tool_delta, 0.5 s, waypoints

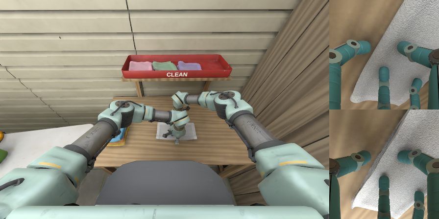R 84 678 468, -1 100 -3, -3 -3 -100, 45, tips 0 -30 147, 26 15 147, -26 15 147. L 79 678 355, 0 100 9, -85 -5 53, 44, tips 0 30 146, 26 -15 147, -26 -15 146. Base. Head 0 48. Camera 701, 0 75 67, 100 0 0

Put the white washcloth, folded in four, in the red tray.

R500500504500500501499t500500500i500500500m499501500 L501500508501500500499t500500500i500501500m500500500 B500500500
